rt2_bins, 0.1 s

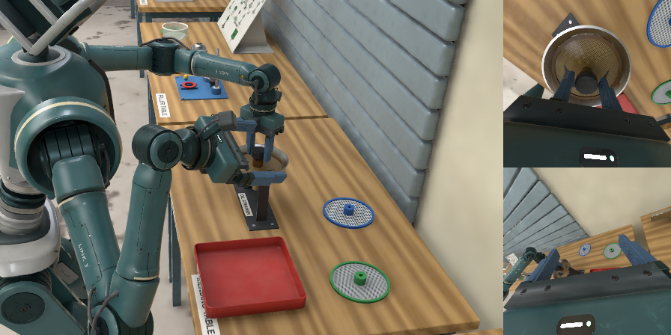R 356 -364 430, 94 20 -29, 9 -93 -35, 110. L 540 57 165, -1 -1 -100, 47 -88 0, 46. Base. Camera -26 -1187 941, 35 78 -52, 93 -37 6

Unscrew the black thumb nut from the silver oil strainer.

0 128 128 128 128 128 128 0 128 128 128 127 128 82 149 128 128 128
